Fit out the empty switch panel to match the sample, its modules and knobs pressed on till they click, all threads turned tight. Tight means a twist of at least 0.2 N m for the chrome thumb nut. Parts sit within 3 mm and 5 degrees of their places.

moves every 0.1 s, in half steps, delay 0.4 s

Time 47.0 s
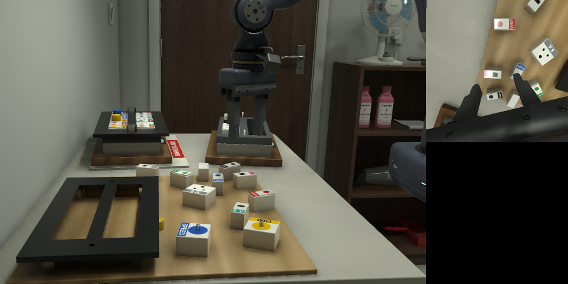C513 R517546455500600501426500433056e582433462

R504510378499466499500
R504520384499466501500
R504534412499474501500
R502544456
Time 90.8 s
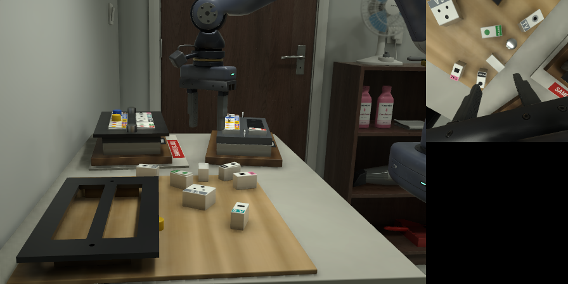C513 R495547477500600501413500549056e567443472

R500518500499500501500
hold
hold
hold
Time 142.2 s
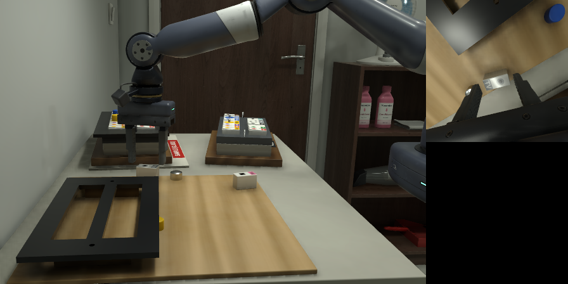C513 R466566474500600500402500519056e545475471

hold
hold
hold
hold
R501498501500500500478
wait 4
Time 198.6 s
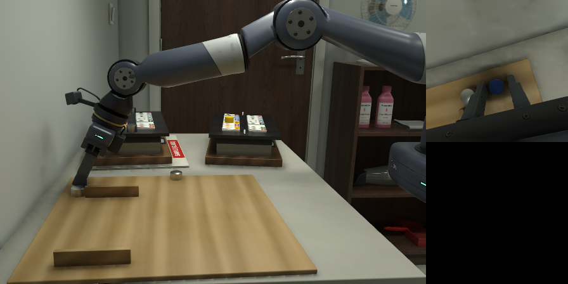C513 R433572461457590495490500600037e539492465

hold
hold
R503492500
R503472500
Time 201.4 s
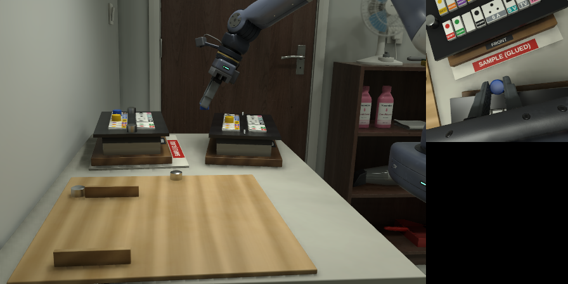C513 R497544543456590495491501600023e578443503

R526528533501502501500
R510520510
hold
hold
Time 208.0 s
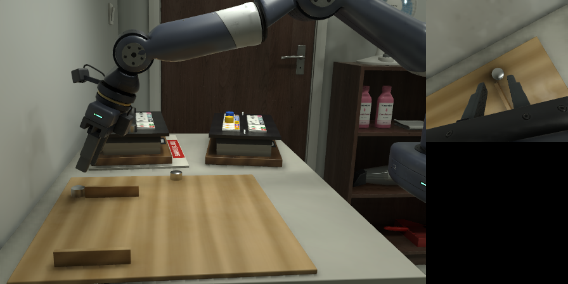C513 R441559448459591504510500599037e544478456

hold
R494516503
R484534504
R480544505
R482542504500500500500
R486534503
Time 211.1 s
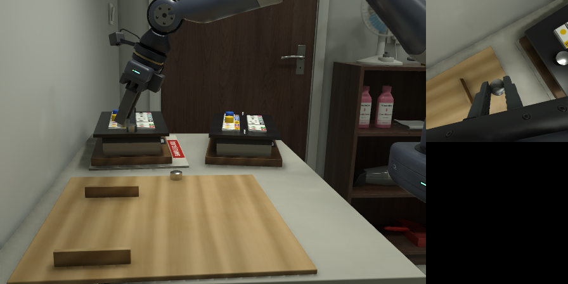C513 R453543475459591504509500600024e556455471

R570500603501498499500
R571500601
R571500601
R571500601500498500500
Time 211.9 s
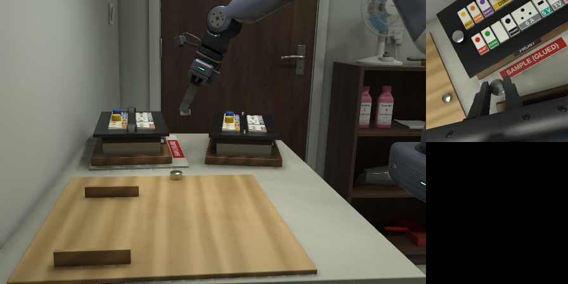C513 R483544520459591503507500600024e573442492

R568500601
R567502600
R568502601
R568502598
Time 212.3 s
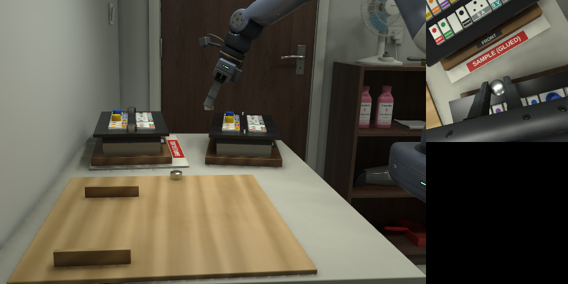C513 R499544545459591503506500600024e580442503

R561504588500498500500
R543518561
R522532531
R507524510
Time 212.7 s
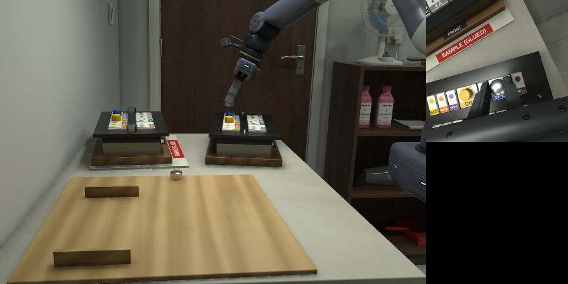C513 R513545565459591502505500600024e586444514

hold
hold
hold
hold
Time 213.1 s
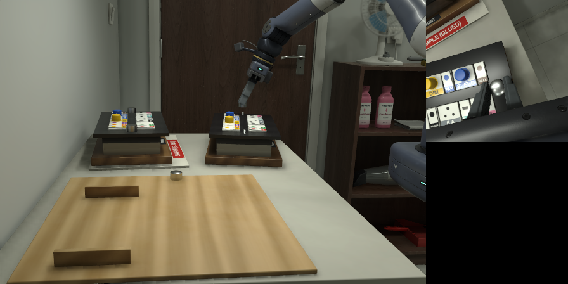C513 R524548581459591501504501600024e589449523

hold
R500498497
R499498496
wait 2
R501498499
hold
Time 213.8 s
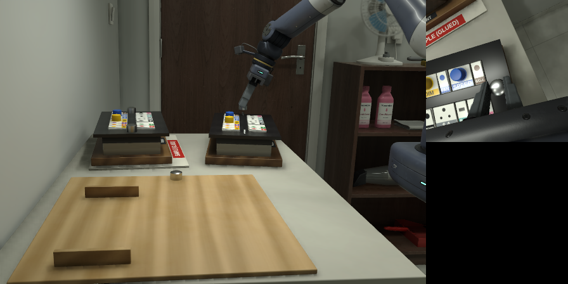C513 R524550582459591501504500600024e589449523

R501502499
R501510499
R500514497
R500514497
R501512499
R500516500
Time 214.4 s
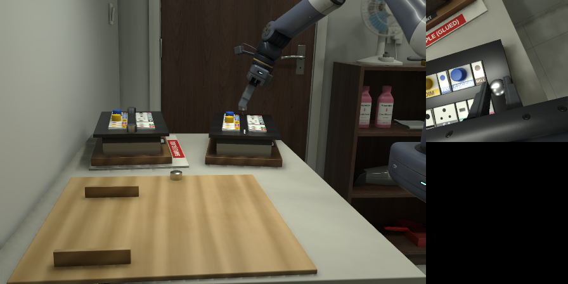C513 R524550582459591501504500600024e589449523

R500508500
R499506499
hold
hold
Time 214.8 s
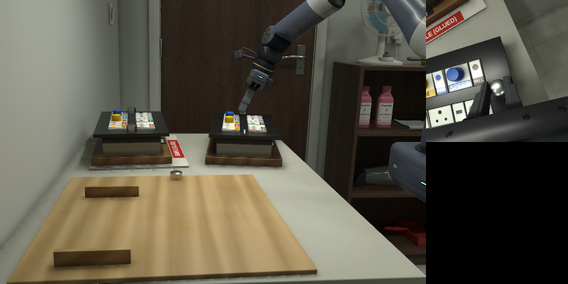C513 R524553582459591502504500600024e588451524

R499506499500500500515
hold
hold
hold
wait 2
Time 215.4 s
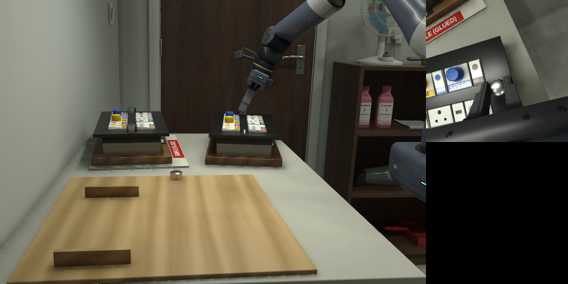C513 R524553582459591501504500600024e588451524

R501500499501480496500
R503500494503442489500
R503500492504414484500
R504500493506406483500
R506502494510406485500
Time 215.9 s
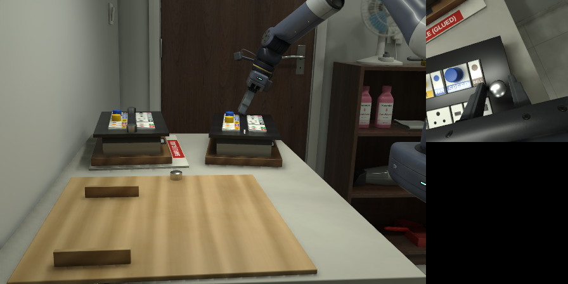C513 R524554582459591501504500600039e588451524

R506502497513406487500
R504500499514408489500
R504500499517408492500
R504500501520408495500
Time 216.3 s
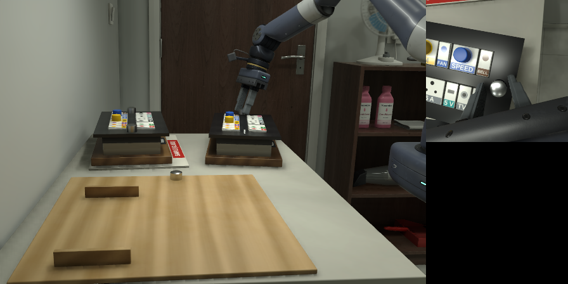C513 R524554581470595487459500591039e584458528

R503500503520406497500
R499498504518408502500
R499498504518406504500
R499498501516428504500
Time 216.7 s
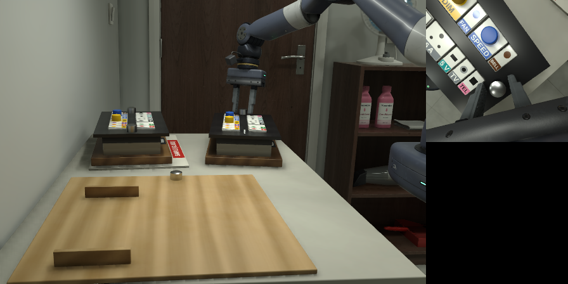C513 R525555580491598483409499543039e578464529

R500498500507464501500
hold
hold
hold
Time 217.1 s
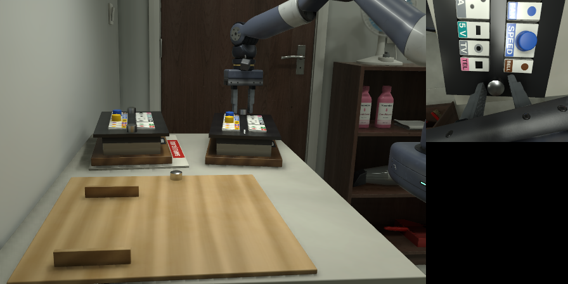C513 R525555582501600497406499465039e576462525

R501498499501500501475
hold
hold
hold
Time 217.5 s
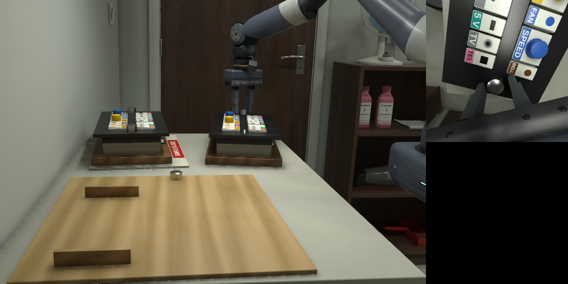C513 R525555582500600500413500450039e576461524

hold
hold
R497498497499528501500
R497498497499576501500
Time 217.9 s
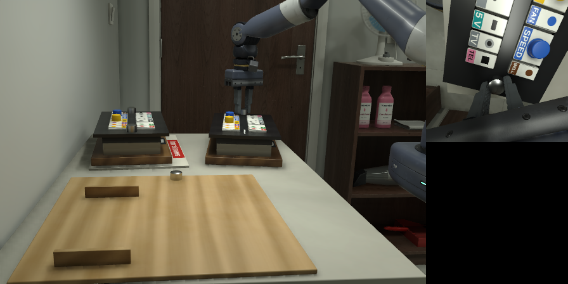C513 R525555582500600500413500450025e577461524

R497498497500608500500
R497498497500620500500
R497498497500622500500
R496498496500620500500
R494498497500622500500
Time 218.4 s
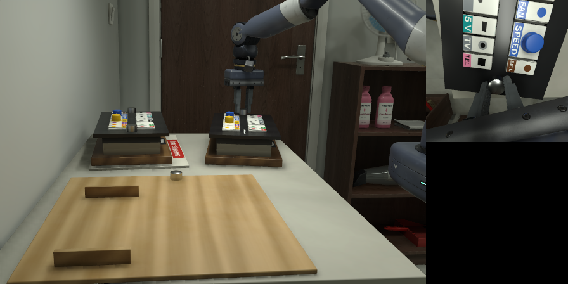C513 R525555582500600500403500474025e577461524

R494498497499622501500
R494498497499620501500
R493498499499622501500
R493498499499622501500
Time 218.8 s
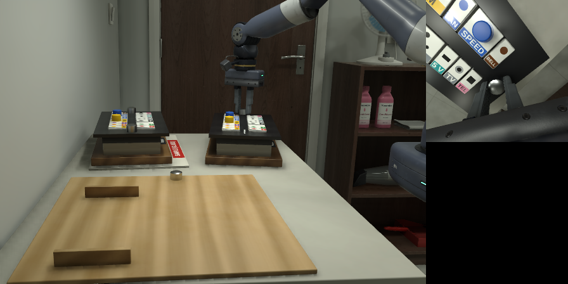C513 R525555582500600500419500558025e577461524

R493498499499620501500
R494498500499620501500
R493498501500622500500
R493498501500620500500
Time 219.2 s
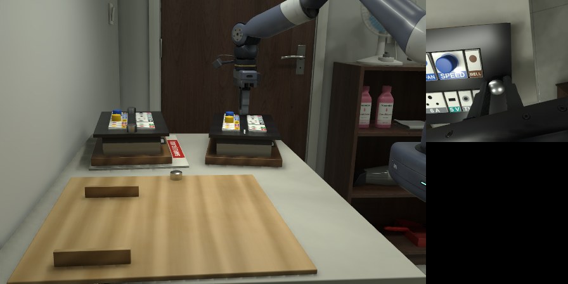C513 R526555582500600500495500600025e577460524

R493498501501620501500
R494498503501620501500
R494498503501622501500
R496498501500622500500
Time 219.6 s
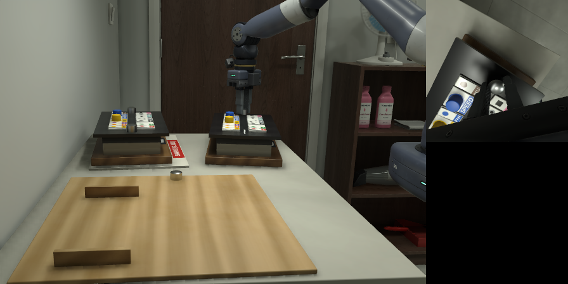C513 R526555581500600500567500574025e576461524

R497498503501620499500
R497498503501622499500
R499498501500620500500
R499498501500620500500
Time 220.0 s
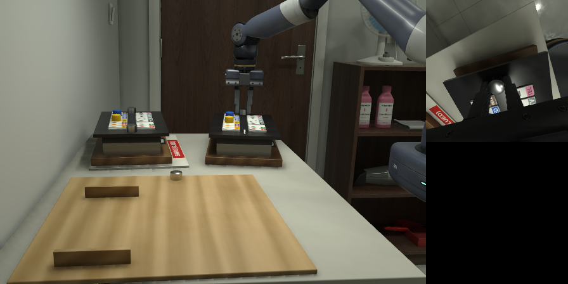C513 R525555581500600499600500494025e577461524

R499498501500620500500
R499498501500620500500
R500498500499620499500
R499498499499594499500
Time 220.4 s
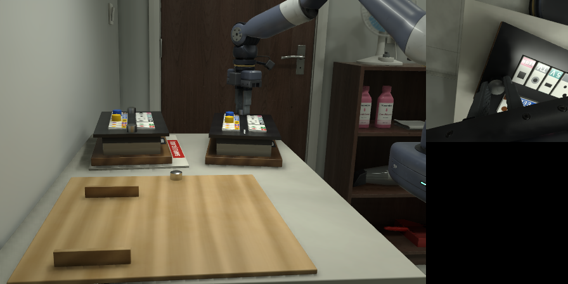C513 R525555581500600500557500418025e577461524

R499498499500546500500
hold
hold
R499498499500500500510
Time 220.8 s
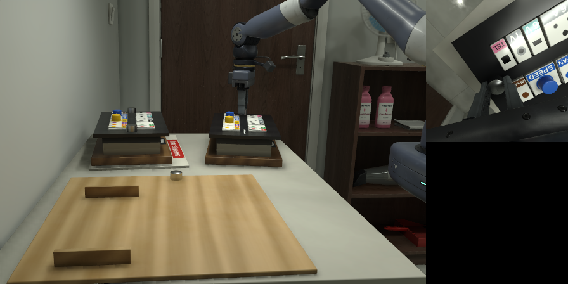C513 R525555582500600500461500408025e577461524

R499498499500500500509
hold
hold
R501498499500492500500
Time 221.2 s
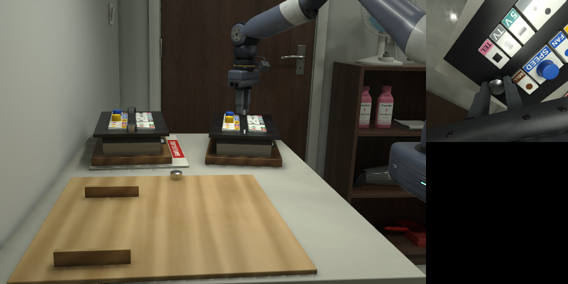C513 R525555582500600500443500418025e576461524

R501498499500450500500
R501500499501406501500
R501500499500384503500
R501498499499380501500
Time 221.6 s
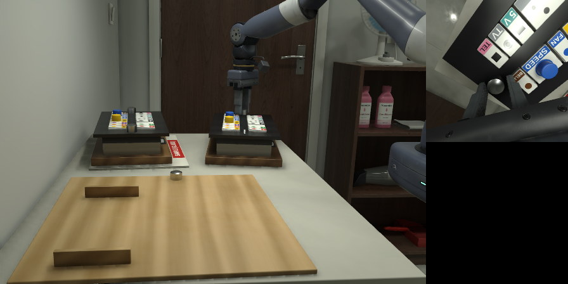C513 R525555582500600500443500418035e576461524

R501498499500382500500
R501498499501380501500
R501498499501378501500
R501498499500380500500
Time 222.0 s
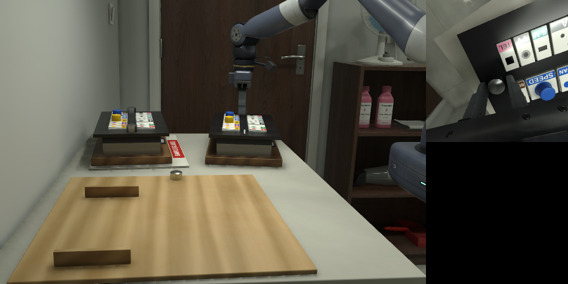C513 R525555582500600500499500400034e576461524

R501498499500382500500
R501498499501380501500
R501498499501380501500
R501498499500380500500
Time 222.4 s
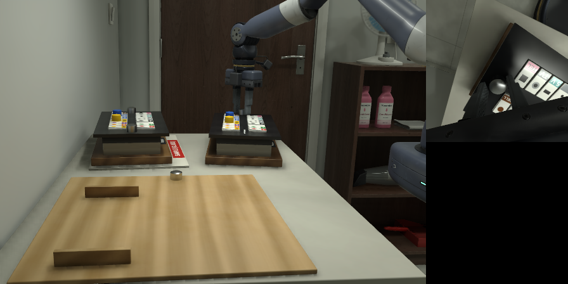C513 R525555582500600500570500428034e576461524

R501498499500382500500
R501498499500382500500
R501498499500380500500
R500498500500380500500
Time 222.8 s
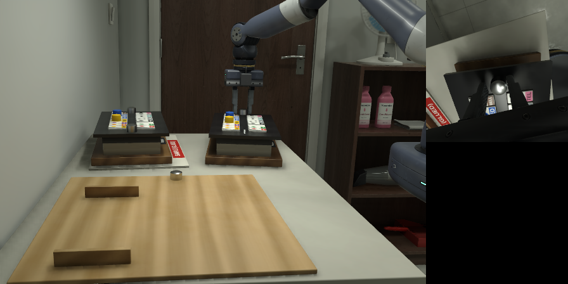C513 R525555582500600500598500521034e576461524

R501498499500380503500
R501498499500382503500
R501498499501382501500
R501498499501380499500
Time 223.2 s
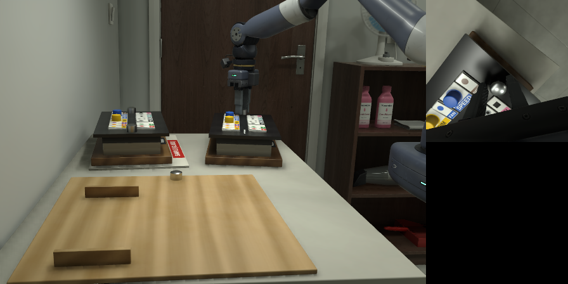C513 R525555582500600500545500589034e576461524

R501498499500380500500
R501498499501380501500
R501498499501380501500
R501498499500380500500
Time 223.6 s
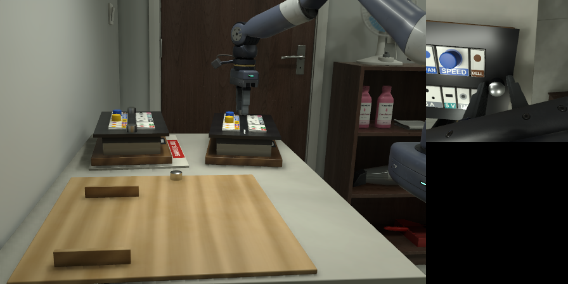C513 R525555582499600500469500595034e577461524

R500498500500382500500
R501498499501390501500
R501500499501430501500
hold
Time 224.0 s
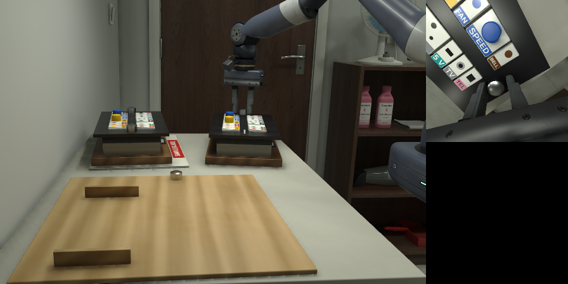C513 R525555582500600500403500524034e576461524

R501498499500496500500
hold
hold
R501498499500502500480
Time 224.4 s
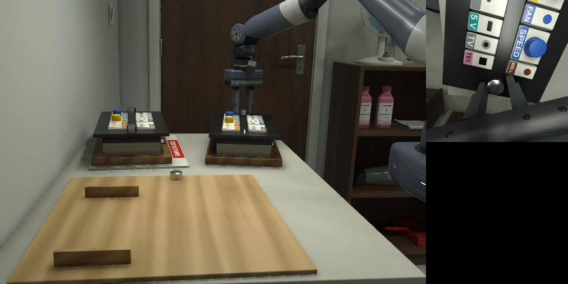C513 R525555582500600500412500452034e576461524

hold
hold
hold
R497498497499508501500
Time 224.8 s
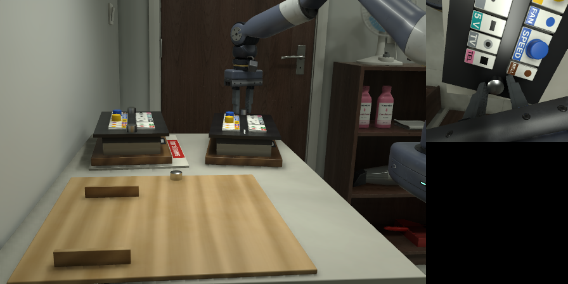C513 R525555582500600500413500450034e576461524

R497498497499548501500
R497498497500594500500
R497498497500616500500
R497498497500620500500
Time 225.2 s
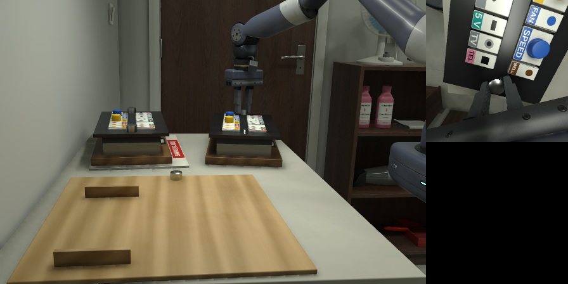C513 R525555582500600500413500451025e577461524

R497498497500620500500
R496498499500620500500
R496498499500620500500
R494498497500622500500
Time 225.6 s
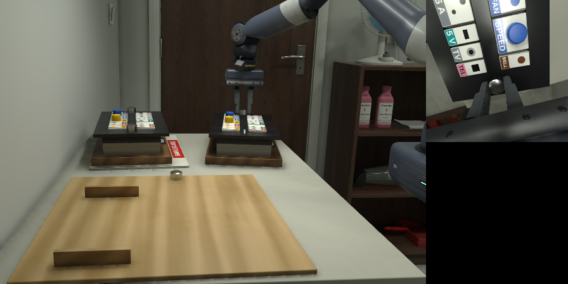C513 R525555582500600500400500507025e577461524

R494498497500620500500
R493498499500622500500
R494498500499620501500
R494498500499620501500
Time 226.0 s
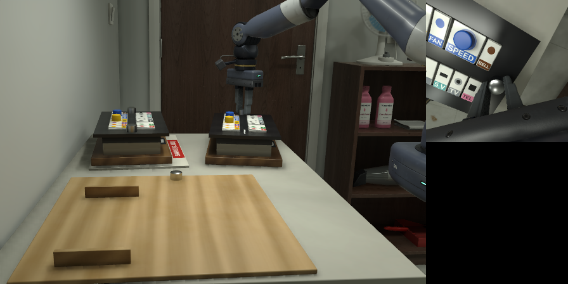C513 R525555582500600500443500582025e577461524

R494498500499622501500
R494498500500620500500
R494498500501620501500
R496498501501622501500
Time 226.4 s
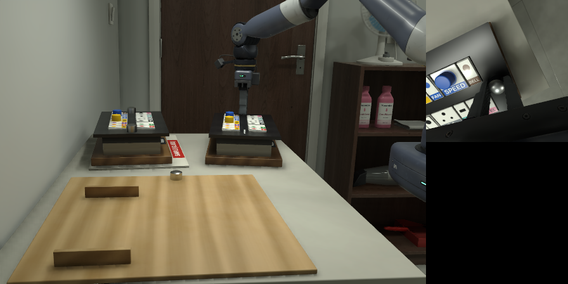C513 R526555582501600500528500596025e577461524

R496498501501622501500
R496498501500622500500
R496498501500620500500
R496498501501620499500
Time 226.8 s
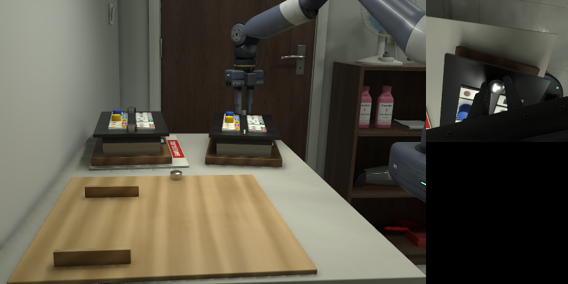C513 R525555581501600499592500538025e576461524

R497498503501620499500
R499498501501622499500
R499498501500622500500
R497498500500620500500
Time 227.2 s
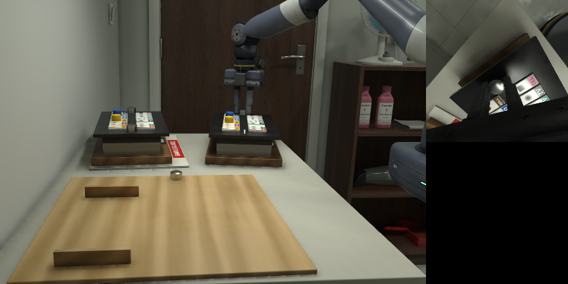C513 R525555581500600499587500451025e577461524

R497498500500622500500
R499498499500614500500
R499498499500572500500
R499498499500526500500
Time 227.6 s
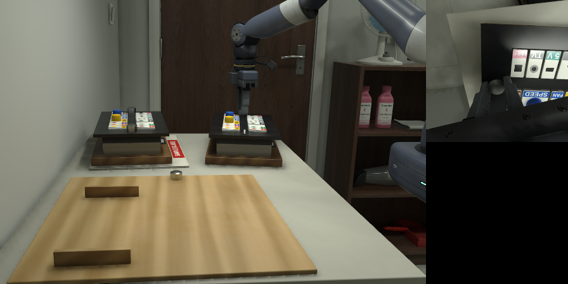C513 R525555582500600500517500401025e577461524

hold
hold
R499498499500500500510
R499498499500500500509
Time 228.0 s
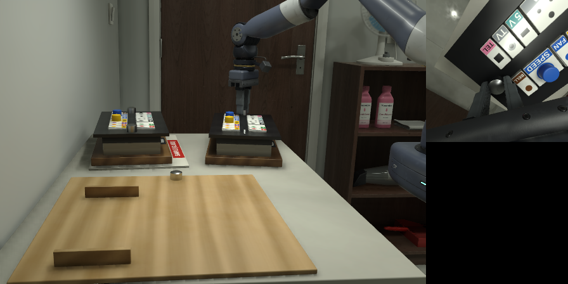C513 R525555582500600500446500416025e577461524

hold
hold
R501498499500492500500
R501498499500450500500
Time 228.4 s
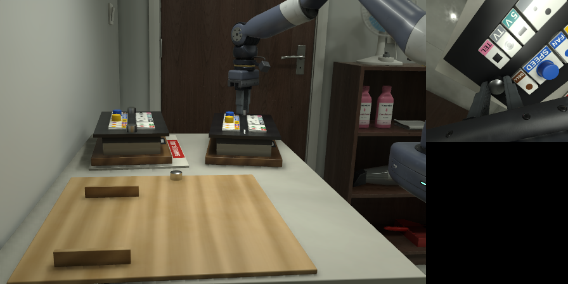C513 R525555582500600500444500417025e577461524

R501498499500406500500
R501500499500386500500
R501500499500382503500
R501498499500378503500
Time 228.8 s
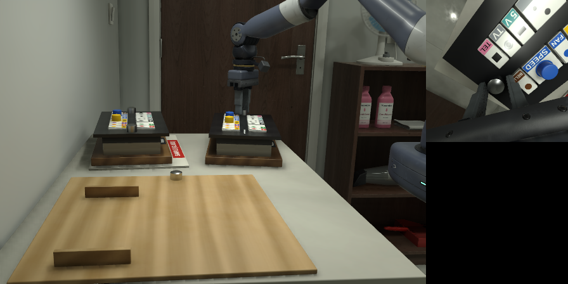C513 R525555582500600500446500416034e576461524

R501496499500382500500
R501498499500382500500
R501500499501382501500
R501498499501382501500
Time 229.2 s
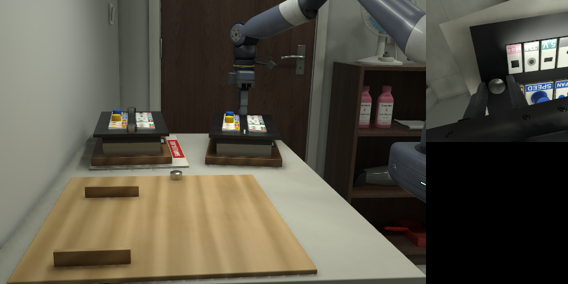C513 R525555582500600500510500400034e576461524

R500496500500382500500
R500498500500380500500
R501500499501380501500
R503498497501382501500
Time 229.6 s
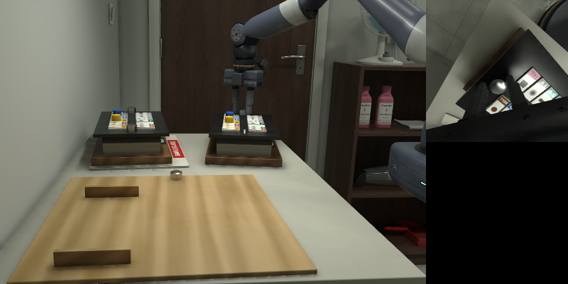C513 R525555582500600500590500456034e576461524

R501498499500380500500
R501498499500380500500
R501498499500380500500
R501498499500380500500
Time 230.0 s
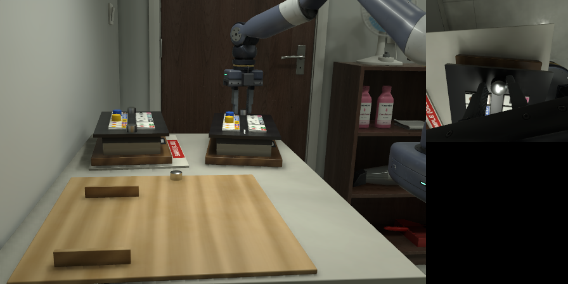C513 R525555582500600500591500542034e576461524

R501498499501380501500
R501498499501380501500
R501498499500382500500
R500498500500380500500
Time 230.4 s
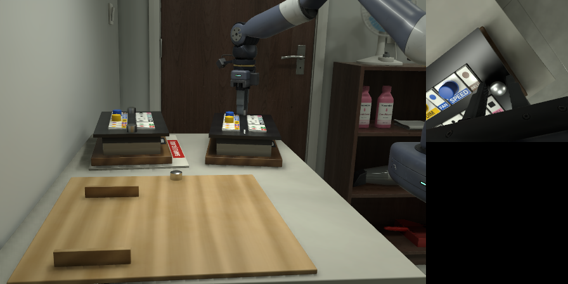C513 R525555582500600500524500597034e576461524

R500498500501380501500
R501498499501382501500
R501498499500382500500
R501498499500380500500
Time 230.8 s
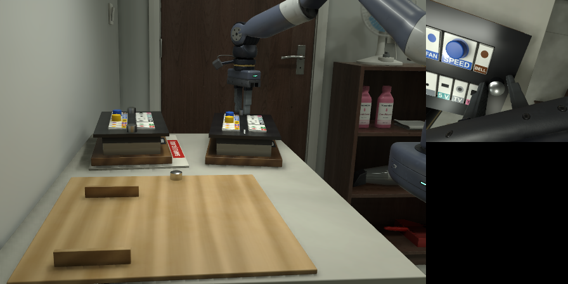C513 R525555582500600500440500580034e576461524

R501500499500388500500
R501498499500430500500
R501498499
hold
